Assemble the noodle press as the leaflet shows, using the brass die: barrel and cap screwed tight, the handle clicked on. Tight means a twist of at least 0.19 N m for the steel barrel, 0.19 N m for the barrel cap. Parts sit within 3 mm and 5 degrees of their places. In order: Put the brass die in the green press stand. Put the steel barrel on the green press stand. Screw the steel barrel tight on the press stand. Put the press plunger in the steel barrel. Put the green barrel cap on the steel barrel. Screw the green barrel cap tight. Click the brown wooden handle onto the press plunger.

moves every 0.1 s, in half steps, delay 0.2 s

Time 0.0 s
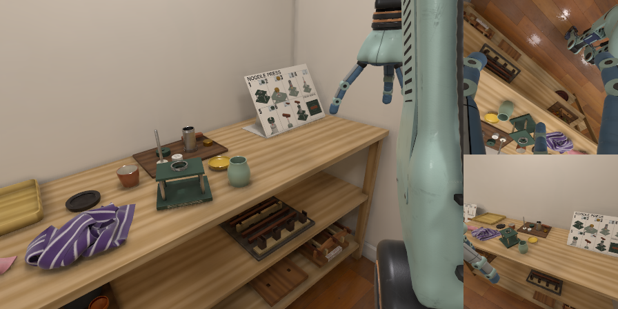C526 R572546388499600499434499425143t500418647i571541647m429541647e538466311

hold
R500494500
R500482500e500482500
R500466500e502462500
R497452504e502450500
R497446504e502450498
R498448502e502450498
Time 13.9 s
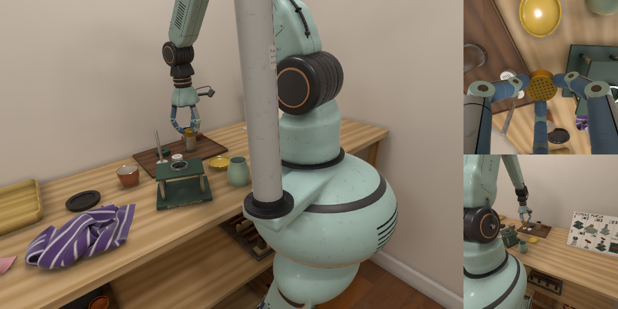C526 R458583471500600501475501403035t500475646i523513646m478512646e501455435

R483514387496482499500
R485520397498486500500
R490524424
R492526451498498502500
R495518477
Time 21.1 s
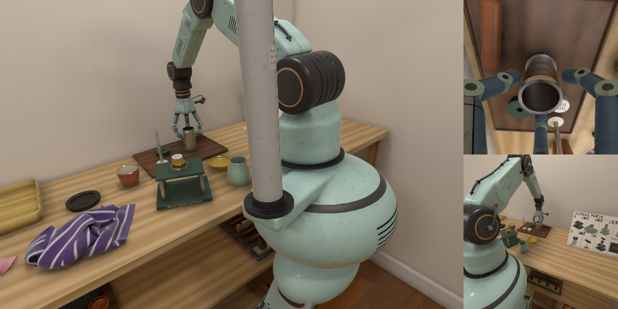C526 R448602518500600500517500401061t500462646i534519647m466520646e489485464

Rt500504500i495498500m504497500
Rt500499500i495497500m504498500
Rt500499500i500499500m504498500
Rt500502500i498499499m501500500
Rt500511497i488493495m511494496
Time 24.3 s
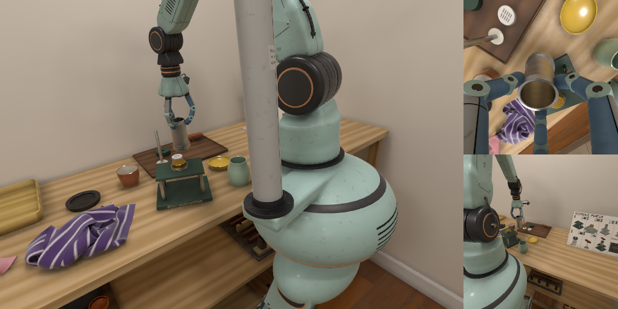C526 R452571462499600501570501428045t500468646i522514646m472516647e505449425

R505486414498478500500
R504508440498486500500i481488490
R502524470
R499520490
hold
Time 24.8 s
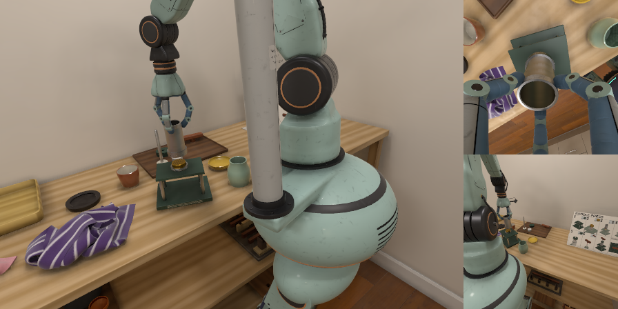C526 R455567438499600501584501446045t500468646i522515645m472516647e513443414

Ri482488491
hold
hold
R500502502498500502500
R502506502497500504500t499523491i483488492
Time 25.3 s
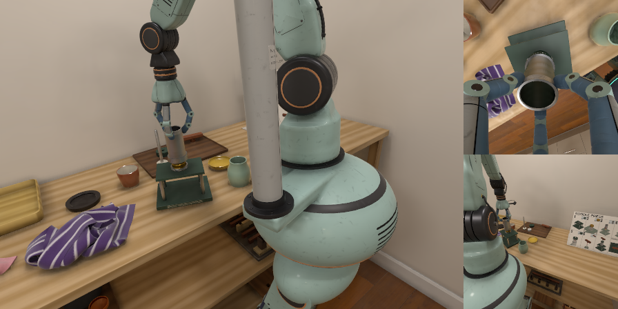C526 R455570437499600500584501446045t500468646i522514646m472516647e511444414

R504514501
R502516498
R500514500t499523490m526479484
R500510500
R500510500
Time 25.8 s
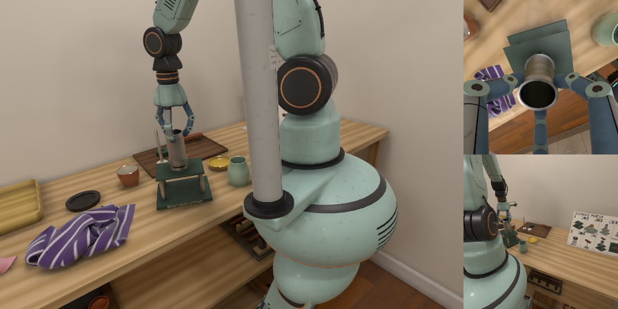C526 R455573437497600499584502446045t500468646i522514646m472516647e509445415

R500508500t499523490i484489492m525479485
hold
hold
hold
hold
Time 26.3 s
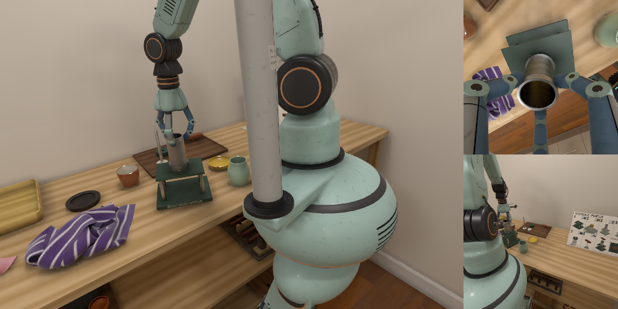C526 R455576437497600499584501446045t500468646i523514646m472516646e507446416

R500502500t499518493i488492495m520485490
Rt500506499i496497499m507494498
Rt500499500i501500500m499500500
Rt500497500i503501500m497501500
Rt500495500i504502500m496502500
Rt500487500i516509500m489506500
Rt500490500i514508500m491506500
Rt500494500i510505500m494504500
hold
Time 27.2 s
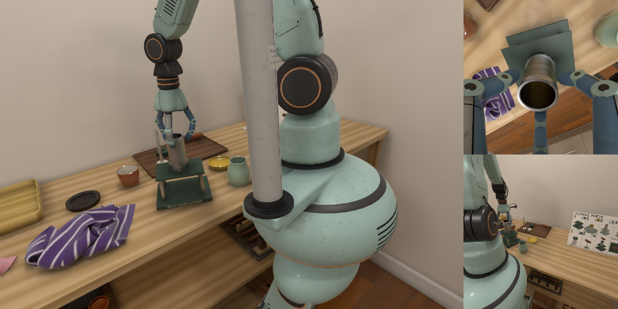C526 R455576437497600499584502446066t500457647i533519646m464520647e507446416

hold
hold
R496506497501500496500t500501500
R492510497503498494500
hold
R496502499
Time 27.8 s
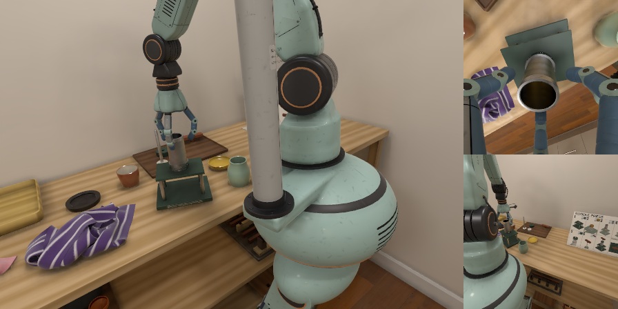C526 R455577437499600499584500446074t500455647i539522646m461523647e506446416

R500500500
hold
Rt500505500i496498500m504497500
hold
Rt500505500i496498500m504497500
Rt500505500i496498500m505498500
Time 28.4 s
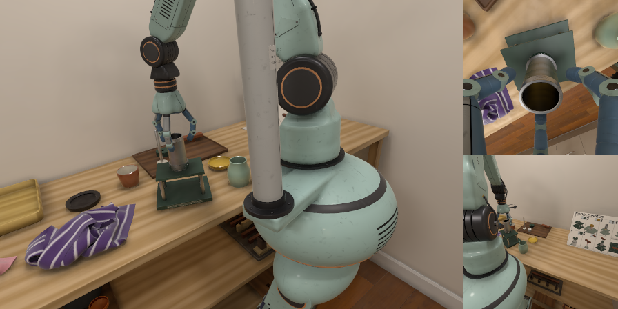C526 R454577437500600500585500447073t500456647i538522646m461522647e505447417

Rt500505500i496498500m505498500
Rt500505500i496498500m505498500
Rt500505500i496498500m505497500
Rt500505500i496498500m505497500
Rt500505500i496498500m505497500
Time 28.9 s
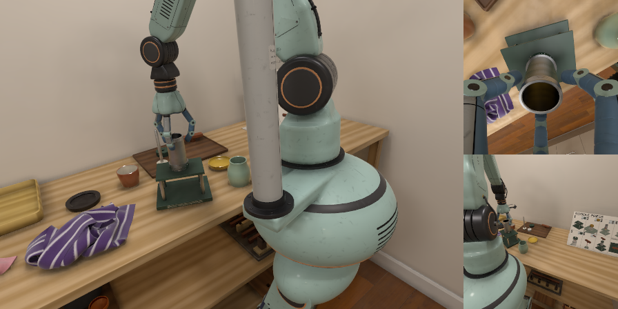C526 R454577437500600500585500447057t500465647i532519646m469518647e505447417

Rt500501500i496498500m502499500
Ri496497500m500500499
Rt500505498i496497499m506496498
Rt500512496i489493496m514492495
Rt500518494i482489492m521487491
Rt500519493i480489491m522487490
R500500500500508500500
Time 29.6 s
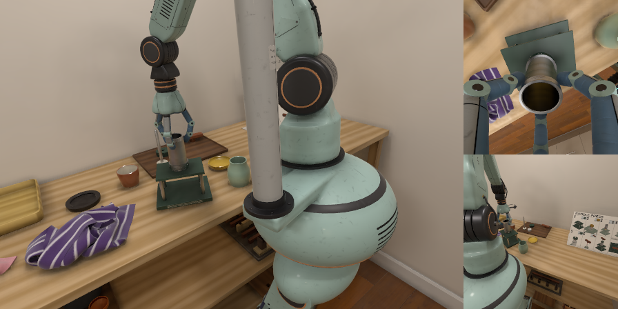C526 R454577437500600500585500447047t500469646i527516646m473516646e505447417

R500500500500544500500
R500500500498582500500t500517494
R500500500498602500500m520486491
R500500500500604500500
R500500498500604500500
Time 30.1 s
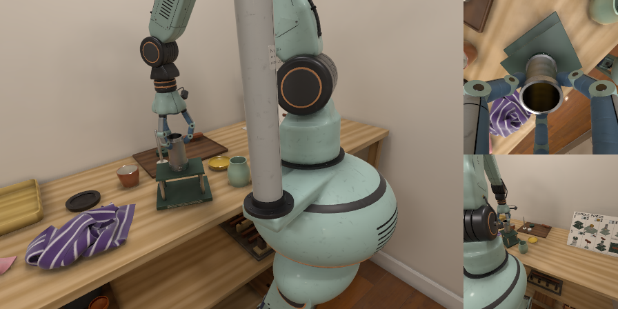C526 R454577437500600500555500417046t500470646i527515646m474517646e505447417

R500500498500604500500
R500500500498606500500
R500500500498606502500
R500500500500604502500
R500500498500604500500
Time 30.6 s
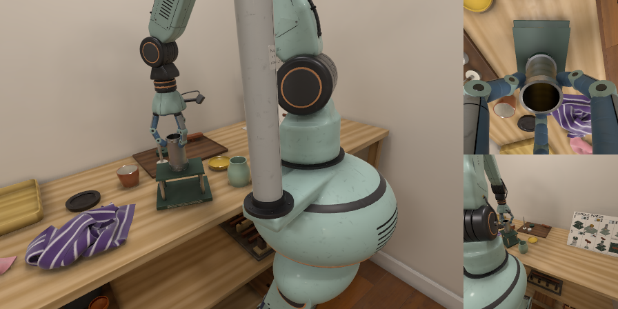C526 R454578437500600500461500408046t500470646i527515646m474516646e504447417

R500500498498604500500m520485491
R500500500498606500500
R500500500500604502500
R500500500500604502500
R500500500500604502500
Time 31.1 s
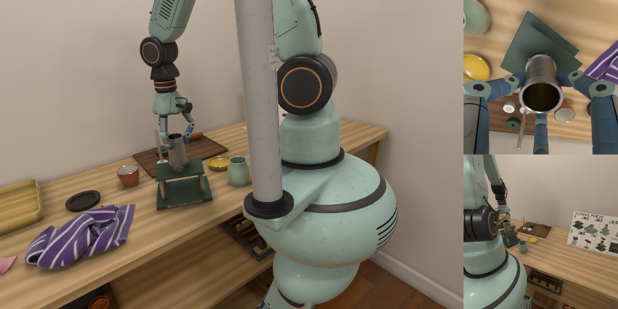C526 R454578437501600500402500483046t500470646i527516646m473516646e504447417

R500500500498606500500
R500500500498604500500
R500500500500604502500
R500500500500604502500
R500500500500604502500
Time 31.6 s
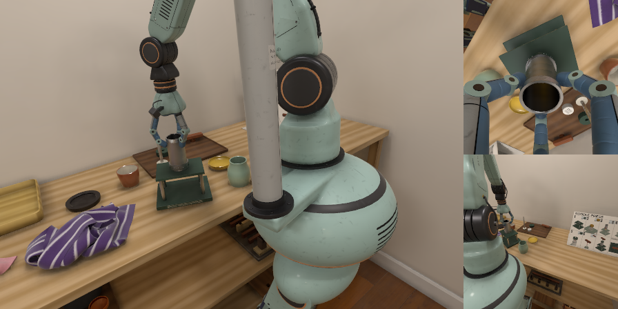C526 R454578437501600500431501572046t500470646i527515646m473516647e504447417

R500500500500606500500
R500500500500606500500
R500500500500604502500i480490492m519484491
R500500500500604502500
R500500500500606500500
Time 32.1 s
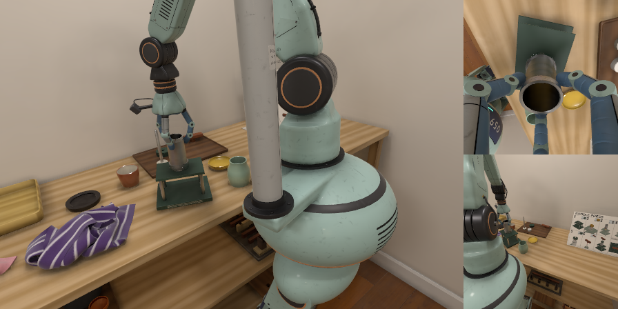C526 R454578437501600500522500597046t500470646i527516646m473516647e504447417

R500500500500604500500
R500500500500604502500
R500500500500606502500
R500500500500606500500
R500500500500596500500
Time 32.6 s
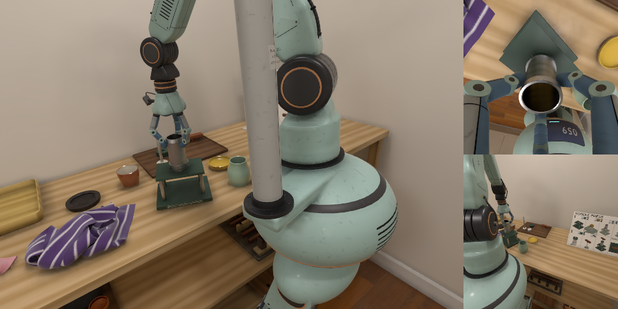C526 R454578437500600500594500535046t500470646i526516646m473515647e504447417

R500500500500562500500
hold
hold
hold
Rt500509497i490495496m510492496
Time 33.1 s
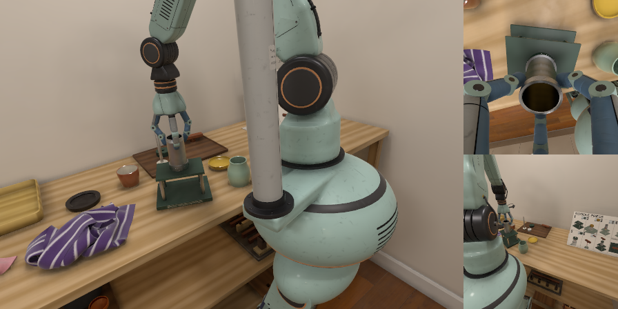C526 R454578437500600500598500479046t500470646i526516646m473515647e504447417

Rt500499500i500499500m501500500
R500500498500494500500t500498500i502501500m498501500
R500500498500486500500t500496500i503502500m497502500
R500500500500468500500t500493500i506503500m494504500
R500500500502446500500i507503500m495503500
R500500500502422500500i504502500
R500500500500404498500t500499500
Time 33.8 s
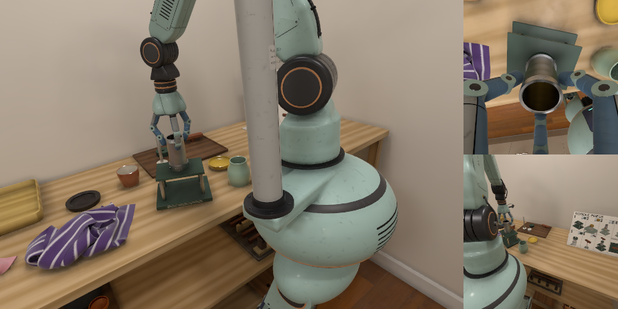C526 R454578437500600499600500492055t500464647i530518646m469518647e504447417

R500500500500398498500
R500500500500396500500
R500500500500396500500
R500500500500394500500
R500500500500394500500
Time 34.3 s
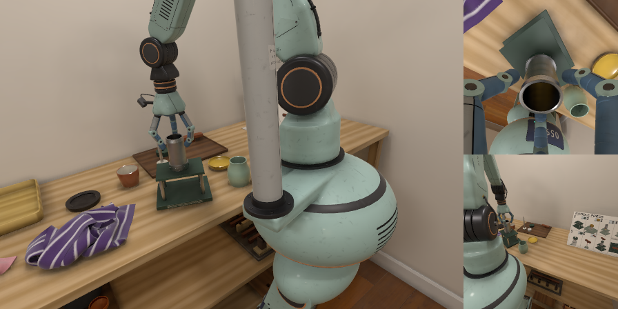C526 R454578437500600500571500571063t500461647i534520646m466520647e504447417

R500500500500396500500
R500500500500396500500
R500500500500394500500
R500500500502394500500
R500500502502394500500
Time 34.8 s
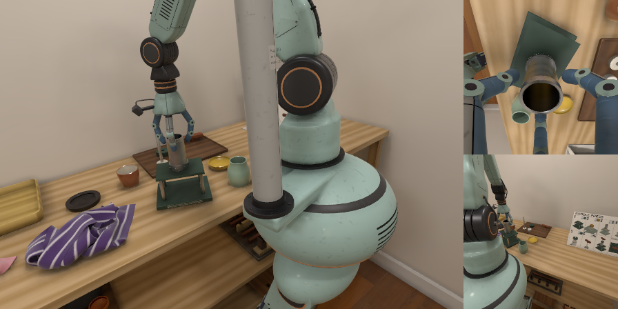C526 R454578437500600500479500598063t500461647i534520646m466520647e504447417

R500500500500396498500
R500500500500396498500
R500500500500396500500
R500500500500394500500
R500500500502396500500
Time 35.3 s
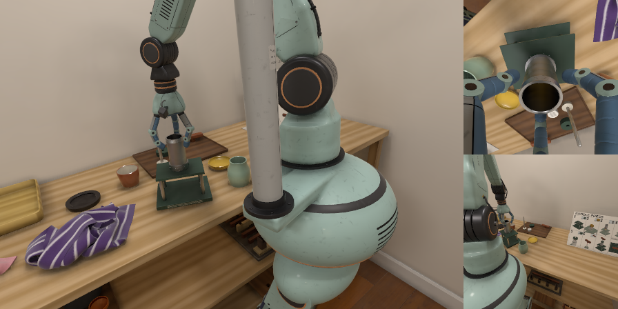C526 R454578437500600500407500536063t500461647i534520646m466520647e504447417

R500500500502396500500
R500500500502394498500
R500500500500394498500
R500500500500394500500
R500500500500402500500
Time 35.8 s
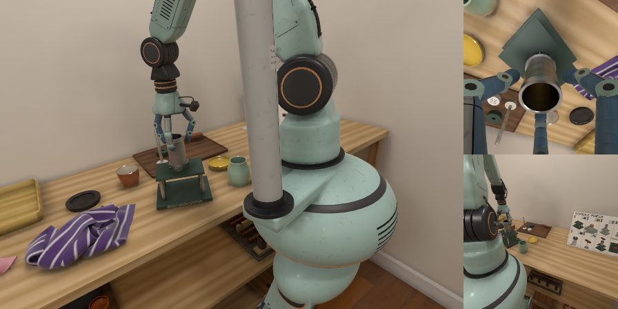C526 R454578437500600500419500441063t500461647i534520646m466520647e504447417

R500500500500440500500
R500500500500478500500
hold
hold
Rt500505500i496498501m505497500
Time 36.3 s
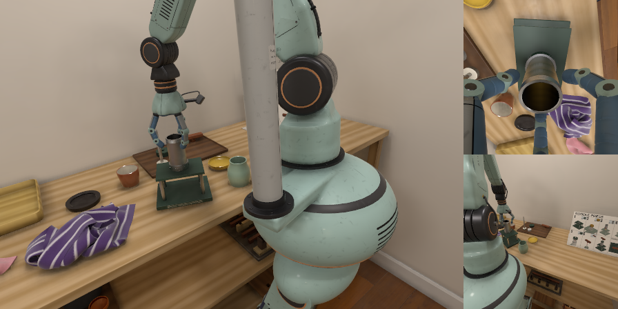C526 R454578437500600499474499403063t500461647i534520646m466520647e504447417

R500500500500502500500
R500500500500504500500t500505500i496497500m505497500
R500500500500504500500t500505500i495497500m505497500
R500500500500508500500t500505500i495497500m505497500
R500500500500516500500t500502500i495497500m501500500
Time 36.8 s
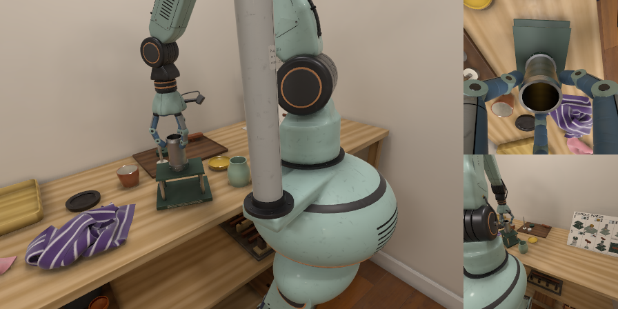C526 R454578437500600499472499404053t500466647i530518647m471517647e504447417

R500500500500534500500i498499499m502498499
R500500500500556500500t500508497i491495496m510493496
R500500500500580500500t500514495i483491493m518488492
R500500500500596500500t500518494i478489491m522486490
R500500500500604500500t500517494
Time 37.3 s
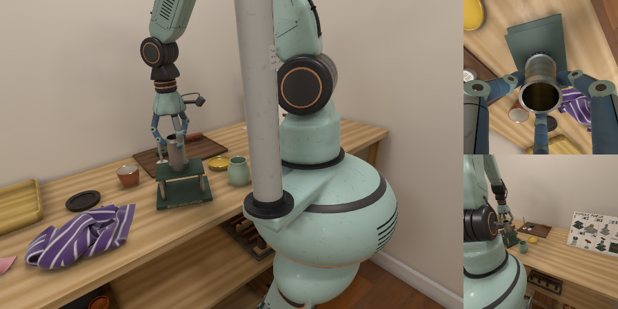C526 R454578437500600500442500419047t500469647i527515646m473516647e504447417

R500500500500604500500
R500500500498604502500
R500500500498606502500
R500500500500604500500
R500500500500604500500
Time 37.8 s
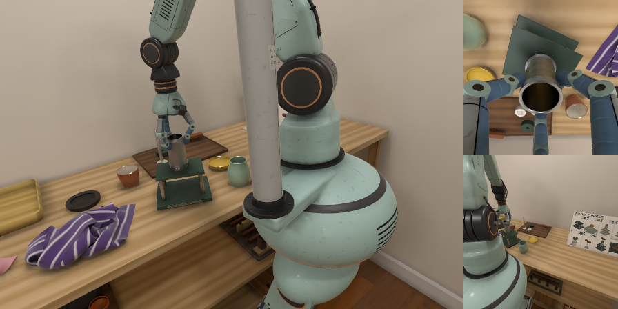C526 R454578437500600500400500503046t500470646i527515646m473516646e504447417

R500500500500606500500
R500500500500604502500
R500500500500604502500
R500500500498604502500i478491491m521486490
R500500500498604500500
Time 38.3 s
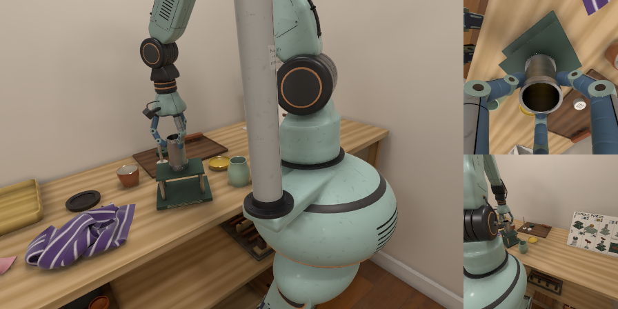C526 R454578437500600500447500585046t500470646i527515646m473516646e504447417

R500500500500604500500
R500500500500606500500
R500500500500604502500
R500500500500604502500
R500500500500604500500
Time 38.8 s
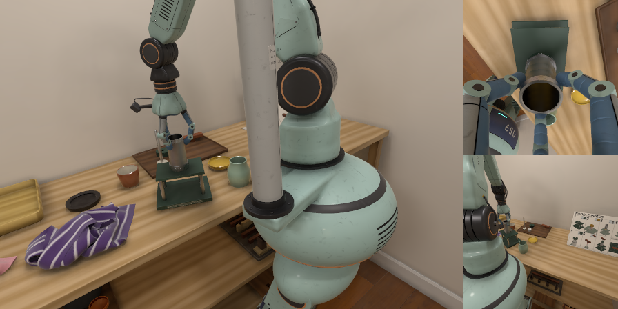C526 R454578437500600500542500591046t500470646i527515646m473515646e504447417

R500500500500604500500
R500500500500604500500
R500500500500606502500
R500500500500598502500
R500500500500560500500
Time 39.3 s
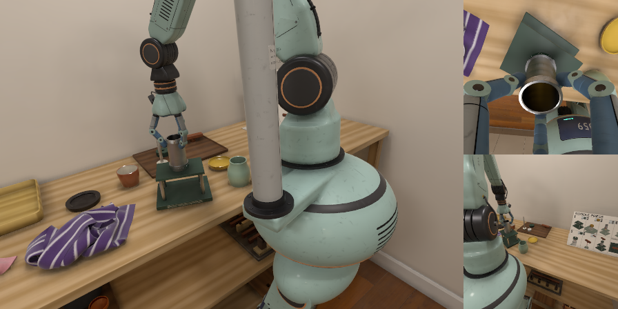C526 R454578437500600500599500515046t500470646i527515646m473515646e504447417

hold
R500498500500502500500
hold
Rt500512496i483493494m517490494
Rt500504499i494497499m506497499
Rt500499500i501500500m499500500
R500500498500494500500t500497500i503501500m498501500
R500500498500486500500t500495500i504502500m496502500
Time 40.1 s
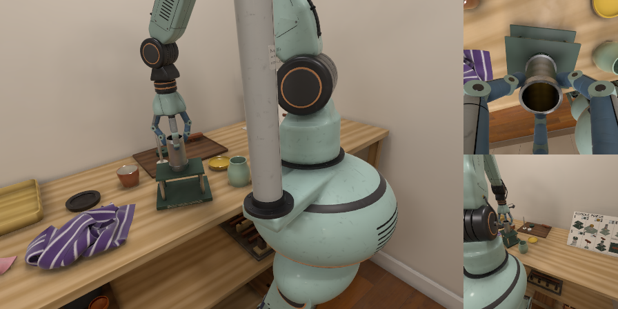C526 R454578437500600500598500478047t500469646i527516647m472516647e504447417

R500500500500468500500t500493500i506504500m494504500
R500500500500446500500i505503500m496503500
R500500500500422500500t500497500i503502500
R500500500502406500500
R500500500502396500500
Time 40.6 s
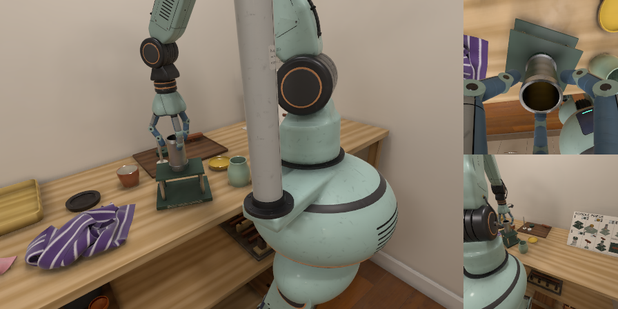C526 R454578437500600500600500503061t500461647i533519647m467519647e504447417

R500500500500394500500
R500500500500396500500
R500500502500394498500
R500500500500394498500
R500500500500394500500
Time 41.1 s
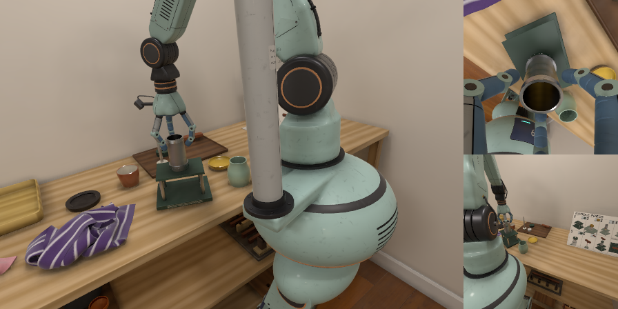C526 R454578437500600500555500583063t500461647i534520647m466520647e504447417

R500500500500394500500
R500500500500394500500
R500500500500396500500
R500500500502394500500
R500500500502394500500
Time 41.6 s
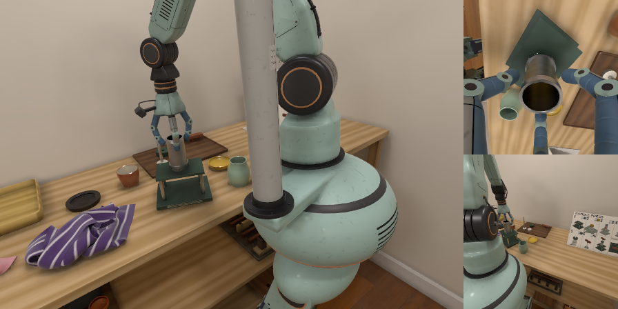C526 R454578437500600500460500592063t500461647i534520647m466520647e504447417

R500500500500396498500
R500500500500394498500
R500500500500392500500
R500500500500392500500
R500500500502394500500
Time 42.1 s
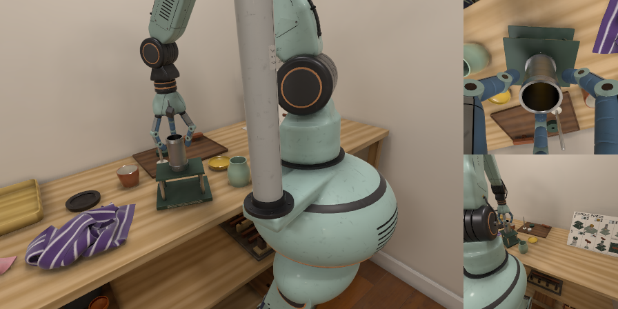C526 R454578437500600500401500517063t500461647i534520647m466520647e504447417

R500500500502396500500
R500500500500394498500
R500500500500394498500
R500500500500402500500
R500500500500440500500
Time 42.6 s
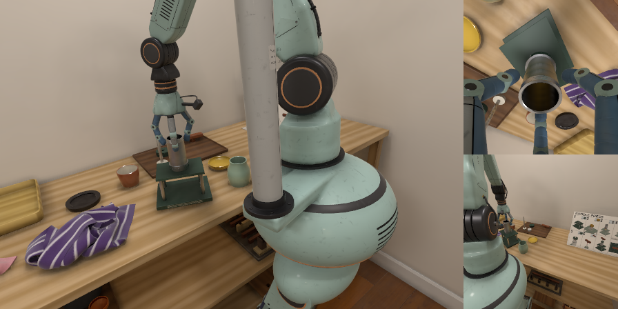C526 R454578437500600500433500426063t500461647i534520647m466520647e504447417

R500500500502478500500
hold
R500500500500500500500
hold
hold
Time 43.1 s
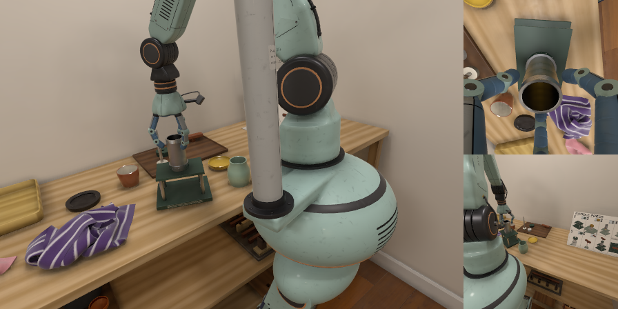C526 R454578437500600500475500403063t500461647i534520647m466520647e504447417

Rt500505500i495497500m505497500
R500500500500502500500
Rt500505500i495497500m505497500
R500500500500504500500t500505500i495497500m505497500
R500500500500508500500t500505500i495497500m505497500
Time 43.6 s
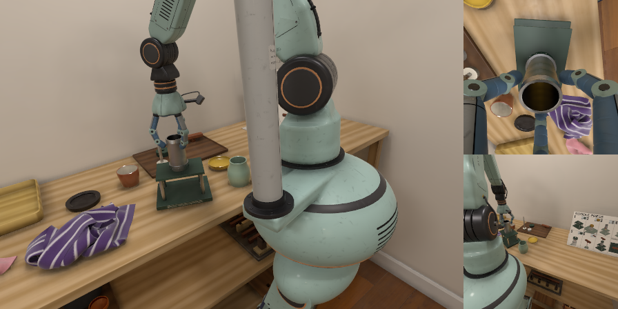C526 R454578437500600500474500403054t500465647i530517647m470517647e504447417

R500500500500516500500t500505500i499500500m501499500
R500500500500534500500t500506498i492496497m508495497
R500502500500556500500t500512495i484491493m516490493
R500502500500580500500t500517493i477487489m522487489
R500500500500598500500t500516494i478488490
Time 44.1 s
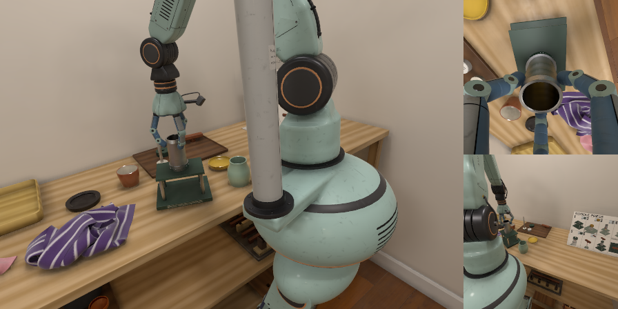C526 R454578437500600500455500411048t500469647i528516647m473516647e504447417

R500500500498604502500i478489491
R500500500498606502500m521488491
R500500500500604500500
R500500500500604500500
R500500500500604502500
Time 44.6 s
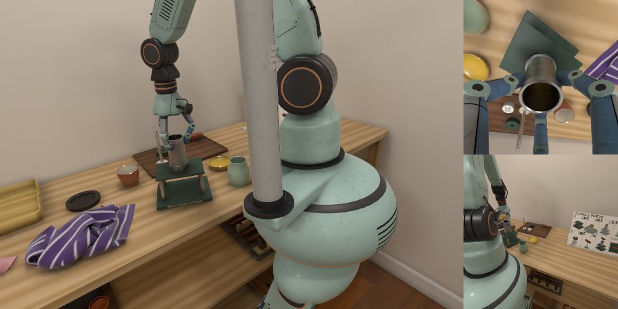C526 R454578437500600500402500482046t500470646i527515646m474515646e504447417

R500500500500604502500
R500500500500604500500
R500500500498606500500
R500500500500604502500
R500500500500604502500
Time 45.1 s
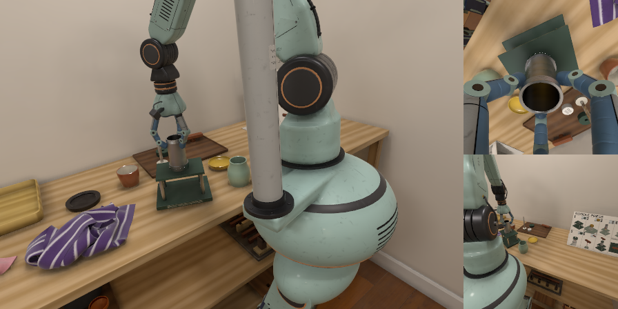C526 R454578437501600500431500572046t500470646i527515646m474515646e504447417

R500500500500606502500
R500500500500606500500i477490491
R500500500500604500500
R500500500500604502500
R500500500500606502500
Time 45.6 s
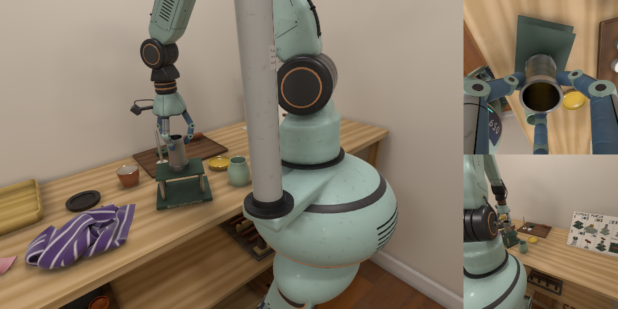C526 R454579437500600500522500598046t500470646i527515646m474515646e504447417

R500500500500604500500
R500500500500604500500
R500500500500604502500
R500500500500604502500
R500500500500598500500
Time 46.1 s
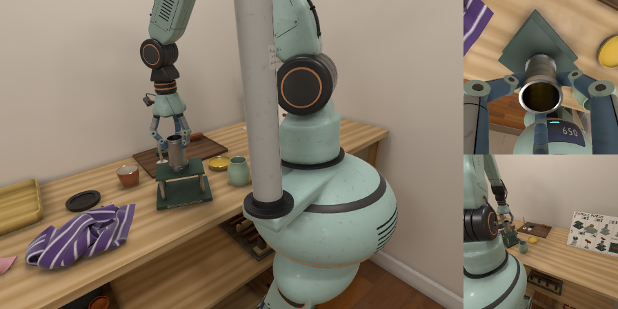C526 R454579437500600500594500535046t500470646i527515646m474515646e504447417

R500500500500562500500
hold
hold
R500498500500500500500
hold
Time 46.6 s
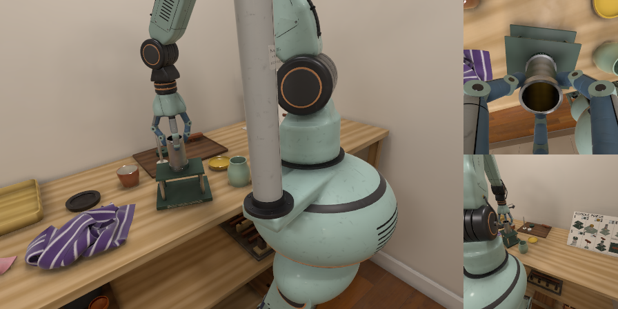C526 R454579437500600500598500479046t500470646i527515646m474515646e504447417

Rt500512496i483493494m516491494
Rt500504499i494497498m506497498
R500500500500498500500t500499500i501500500m499500500
R500500500500494500500t500497500i503501500m498501500
R500500500500486500500t500495500i504502500m496502500
R500500500500468500500t500493500i506504500m494504500
R500500500500446500500t500495500i504503500
R502500500500422500500m497502500
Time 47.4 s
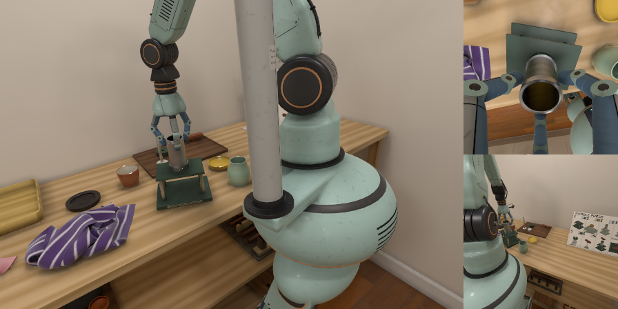C526 R454579437500600500599500487054t500465646i531517647m470517647e504447417

R502500500500404500500
R500500500500398500500
R500500500502394500500
R500500500502394500500
R500500500500396500500
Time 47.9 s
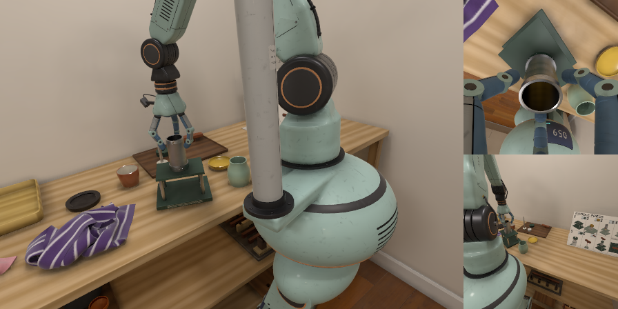C526 R454579437500600500577500564063t500461646i534520647m466519647e504447417

R500500500500396498500
R500500500500394498500
R498500500500394500500
R500500500500396500500
R500500500500396500500
